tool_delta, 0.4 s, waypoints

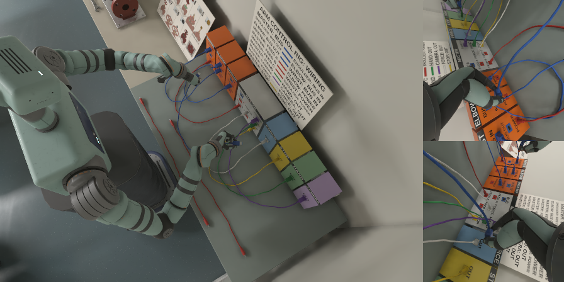R 101 1081 357, 78 63 -3, 5 0 100, 5, tips 13 27 104, 13 51 105, 6 37 53. L -65 1082 659, 18 78 59, -82 -21 53, 5, tips 12 -27 104, 13 -51 105, 5 -38 53. Base. Camera 2058, 1 95 32, 100 -1 0

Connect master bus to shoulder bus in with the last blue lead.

R522654481458500468495t501511497i502490497m500500501 L475421505544479526495t502489497i502512496m500500500 B500500500
